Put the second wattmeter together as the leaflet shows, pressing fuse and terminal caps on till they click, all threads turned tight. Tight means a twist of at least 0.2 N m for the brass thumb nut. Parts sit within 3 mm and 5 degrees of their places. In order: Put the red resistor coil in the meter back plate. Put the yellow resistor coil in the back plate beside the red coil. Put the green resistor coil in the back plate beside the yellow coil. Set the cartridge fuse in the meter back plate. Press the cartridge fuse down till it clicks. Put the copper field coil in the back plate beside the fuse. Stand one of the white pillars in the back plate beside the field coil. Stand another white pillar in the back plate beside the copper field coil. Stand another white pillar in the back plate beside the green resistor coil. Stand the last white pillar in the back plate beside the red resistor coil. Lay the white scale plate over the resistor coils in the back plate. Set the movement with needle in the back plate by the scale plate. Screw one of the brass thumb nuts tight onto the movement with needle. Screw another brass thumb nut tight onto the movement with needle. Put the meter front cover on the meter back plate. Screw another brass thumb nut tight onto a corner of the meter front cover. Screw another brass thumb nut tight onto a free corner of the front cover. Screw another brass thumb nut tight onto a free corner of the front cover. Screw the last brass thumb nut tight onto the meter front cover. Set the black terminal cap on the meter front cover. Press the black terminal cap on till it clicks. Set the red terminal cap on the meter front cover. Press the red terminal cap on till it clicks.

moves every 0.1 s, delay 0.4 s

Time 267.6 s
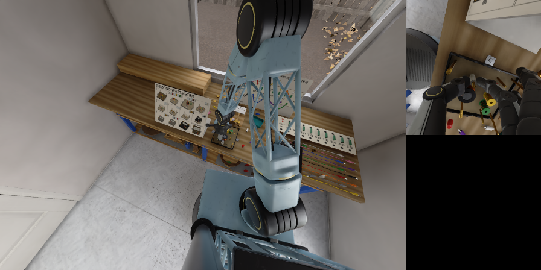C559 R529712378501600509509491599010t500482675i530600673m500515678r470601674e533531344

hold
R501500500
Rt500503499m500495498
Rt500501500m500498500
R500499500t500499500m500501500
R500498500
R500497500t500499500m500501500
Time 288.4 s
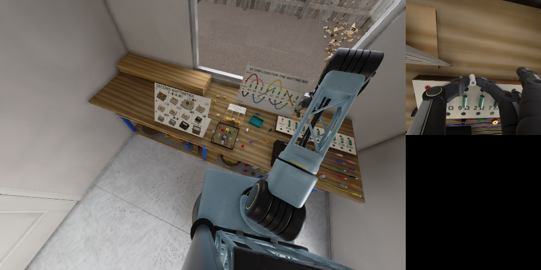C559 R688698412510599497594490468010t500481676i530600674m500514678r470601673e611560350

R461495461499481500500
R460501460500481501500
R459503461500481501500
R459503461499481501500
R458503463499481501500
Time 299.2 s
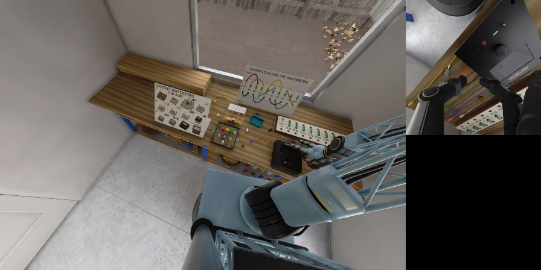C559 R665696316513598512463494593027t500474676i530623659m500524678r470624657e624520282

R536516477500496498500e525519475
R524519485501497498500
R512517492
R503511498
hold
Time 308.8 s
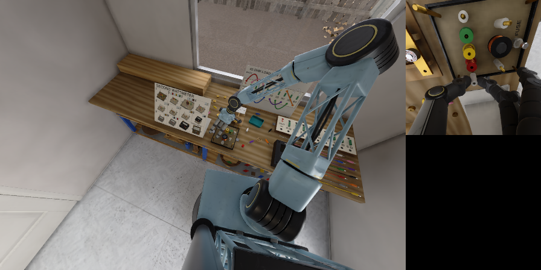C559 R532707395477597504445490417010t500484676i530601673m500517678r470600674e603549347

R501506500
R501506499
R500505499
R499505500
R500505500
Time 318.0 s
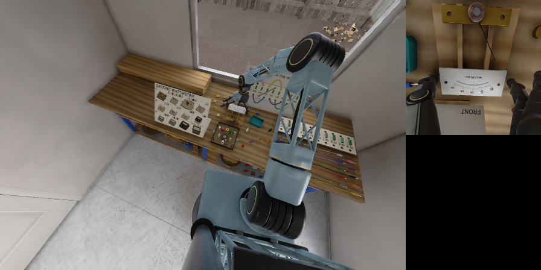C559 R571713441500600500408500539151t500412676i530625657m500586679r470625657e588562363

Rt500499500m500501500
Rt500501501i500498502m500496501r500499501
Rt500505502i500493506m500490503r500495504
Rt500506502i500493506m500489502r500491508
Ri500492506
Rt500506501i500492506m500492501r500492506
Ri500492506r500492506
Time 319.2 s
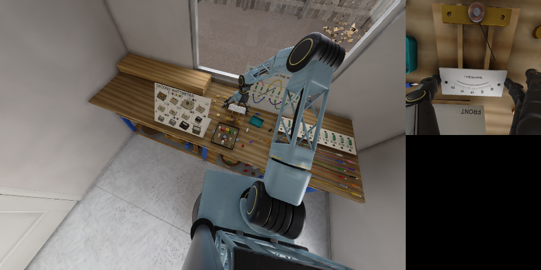C559 R571713441500600500408500539140t500417676i530612667m500580678r470612667e588562363

R495459476i500494503r500494503
R493463463
R490469455r500495503
R489474451i500498501r500495502
R486481450
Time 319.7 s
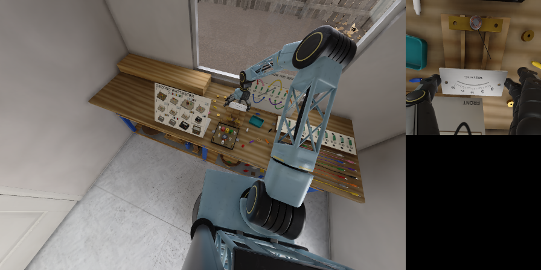C559 R570701438500600501408500539140t500417676i530600674m500580678r470604672e588550355

R483488449
R478498449i500498500r500498501
R475507451
R473516453
R472521456
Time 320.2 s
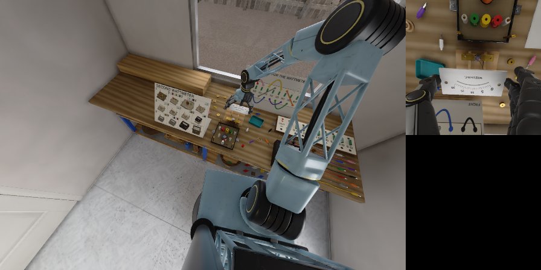C559 R563687412500600501408500539140t500416676i530596676m500580678r470596676e583530339

R474524463
R477525475499500500500
R484523489
R491519502
R497512508
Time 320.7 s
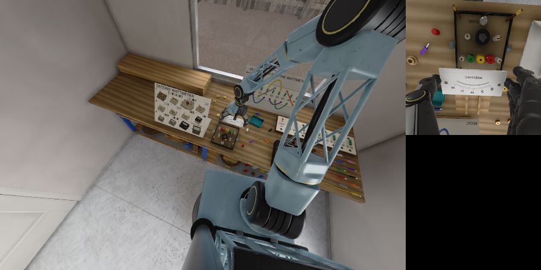C559 R550694390500600501408500539140t500417676i530594676m500580678r470595676e572525337

hold
R500501501
hold
hold
hold
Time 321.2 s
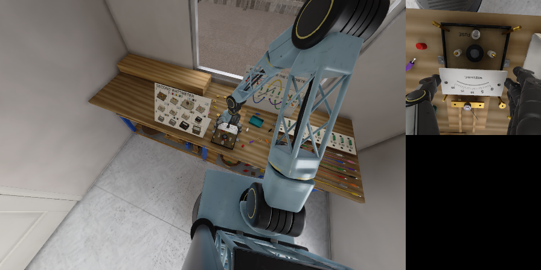C559 R544703388500600500408500539140t500417676i530594676m500580678r470595676e567530344

R500500500501500500500
R500502500502500500500
R499504500503500499500
R499505500503500499500
R499504500503499499500
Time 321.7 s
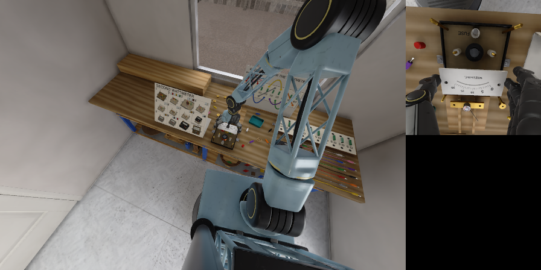C559 R544703388500600500408500539140t500417676i530594676m500580678r470595676e567530344

R501504500
R500504500
R501505500
R501505500
R500504500
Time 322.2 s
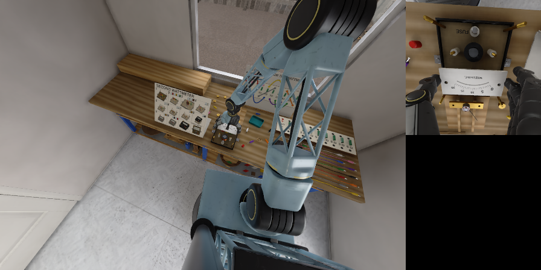C559 R544706388501600504408499538140t500417676i530594676m500580678r470595677e561530344

R500504500
R500505500
R500505500
R500504500
R500503500
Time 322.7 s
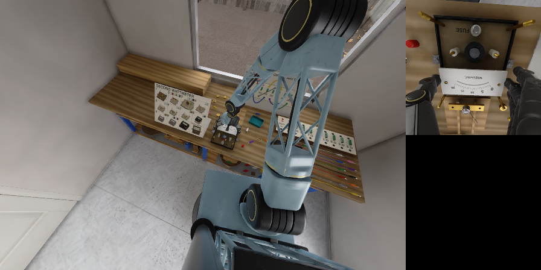C559 R544708388501600505408499538140t500417676i530594676m500580678r470595677e561532346

R500499500
hold
hold
hold
hold
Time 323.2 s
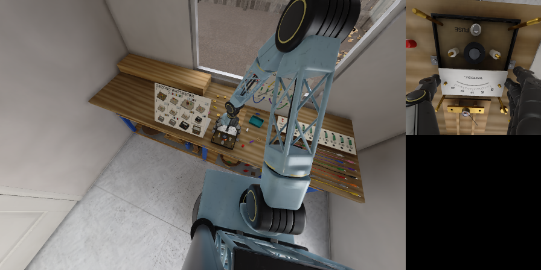C559 R544710388501600505408499538140t500417676i530594676m500580678r470595677e560533347

hold
hold
Rt500503501m500495501
R500499500t500501500m500499500
Rt500499500m500501500
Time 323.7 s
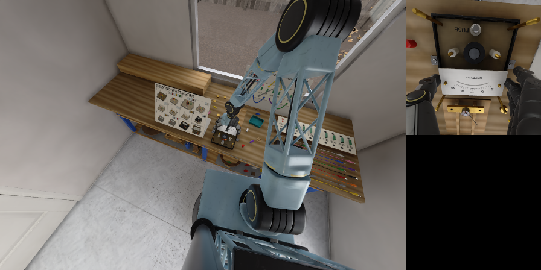C559 R544709388501600505408499538140t500417676i530594676m500579678r470595677e560533347

R500498500
R500495500t500499500m500501500
R500491500t500499500m500501500
R500486500t500497500i500502499m500503500r500502499
R500484500i500513494m500504500r500512494
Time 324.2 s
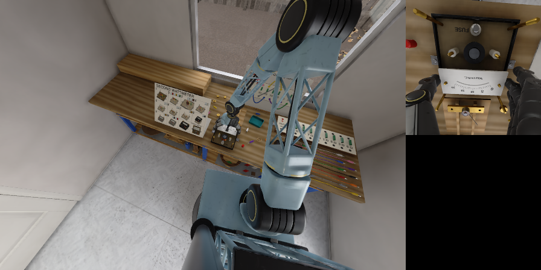C559 R544709388501600505408499538142t500415676i530594676m500581678r470595677e560532347

R500489500i500520489m500504500r500517491
R500496499r500520488
Ri500516489r500516489
Ri500512491r500512491
R500499500t500501500i500510492m500498500r500509492
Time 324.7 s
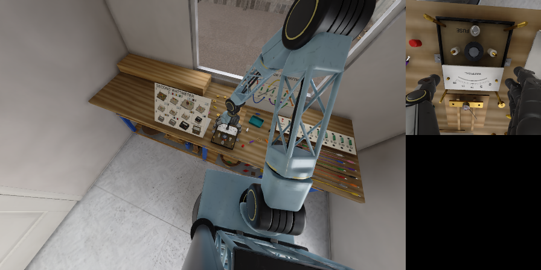C559 R544703388501600505408499538150t500412676i530605671m500586678r470604672e562528343

R501493501t500505500m500494500
R502485503t500508500m500491500
R506476510499501500500t500510500m500490500
R511472520t500502501i500499500m500495501r500504497
R518477532498500501500t500511503i500495504m500481503r500501499
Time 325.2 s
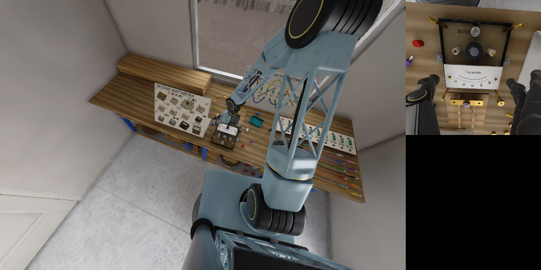C559 R544703388501600505408499538150t500412676i530623658m500585678r470622659e563528342

R523486540498500501500t500498500i500501500m500498500r500504496
R525502543497500501500t500501499
R522515540t500500498
R515526529499500501500t500505500i500500501m500493500r500500501
R509530516t500515502i500494505m500476501r500494505
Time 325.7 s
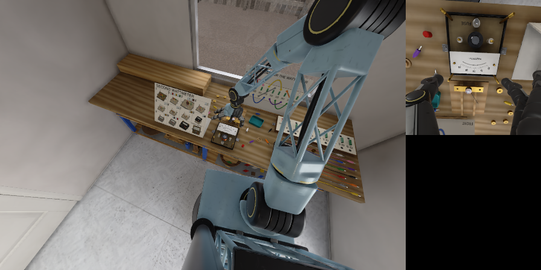C559 R550691398501600503408500539122t500423678i530622659m500568680r470622659e574526338

R504526506500500500500t500501499i500500499m500502499r500499500
R501517501t500498499i500502498m500510499r500501499
R500507500i500505496r500503497
Ri500505496r500503497
Ri500505496r500505496
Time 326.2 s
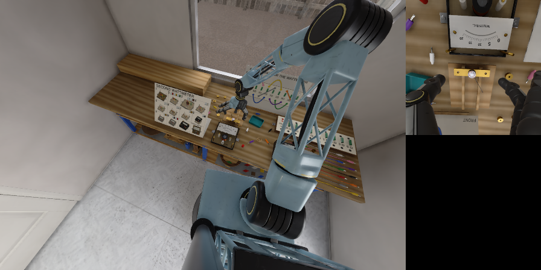C559 R558701413499600499408500539106t500429677i530620661m500558680r470621661e581540349

Ri500503497r500503497
hold
Rt500499500r500505496
Rr500503497
hold
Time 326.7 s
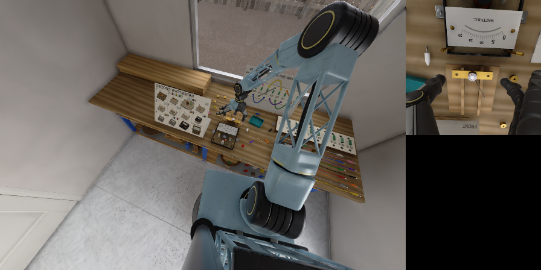C559 R558704413500600500408500539124t500425676i530624658m500573678r470619662e581541350

R500501500r500505496
R500506500r500507494
R501512501
R501515501
R501515500r500504497
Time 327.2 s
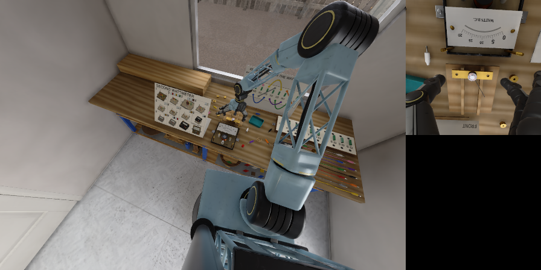C559 R558704413500600500408500539125t500425676i530625657m500573678r470617664e580541351

R501515499
R500513500r500502498
R500508500r500501499
hold
hold
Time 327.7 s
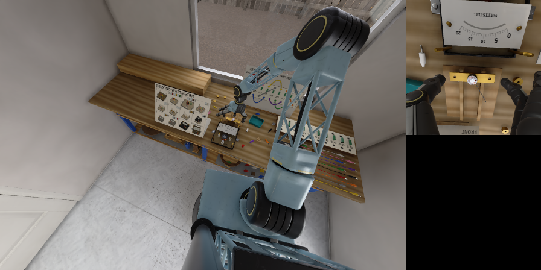C559 R559711413500600500408500538125t500424676i530625657m500573678r470623658e580546354

Rt500502500m500499500
Rt500505500m500496500
hold
Rt500504500m500496500
Rm500496500
Rt500502500m500496500
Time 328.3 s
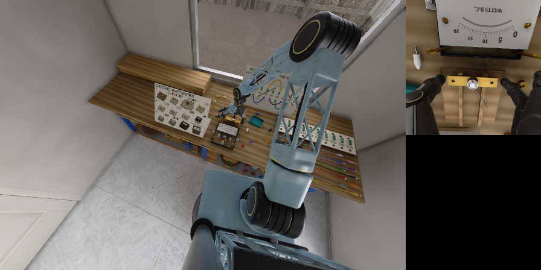C559 R559713413500600500408500538123t500426676i530625657m500572678r470625657e580547355

Rt500503500m500496500
Rt500503500m500495500
Rt500504500m500495500
Rt500498500m500500499
Rt500502500i500499501m500496500r500499501
Rt500505501i500493506m500491501r500493506
Rt500508501m500487501
Rt500508501i500492506r500492506
Rt500510500i500492506m500486500r500492506
Ri500492506r500492506
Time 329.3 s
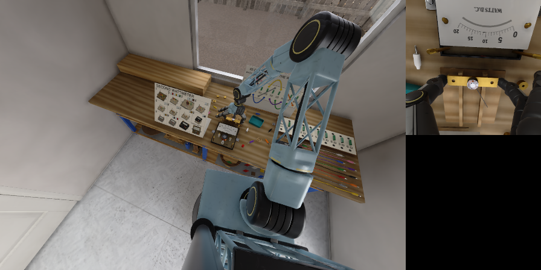C559 R559713413500600500408500538110t500431676i530624657m500564678r470624657e580547355

Ri500492505r500492505
R500499500t500509501i500492505r500492505
R500491500i500492505r500492505
R500480500i500492505r500492505
R500465498i500492505r500492505
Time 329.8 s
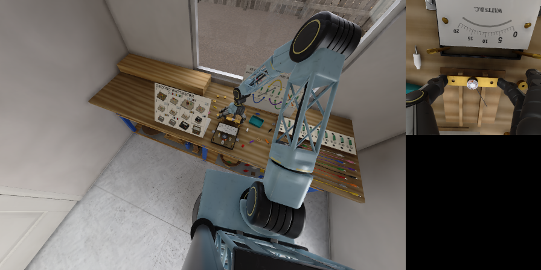C559 R559713413500600500408500538107t500432676i530612667m500562678r470612667e580547355

R502455494i500493504r500494503
R506454483
R508462470
R511480458i500499500r500497501
R509496451
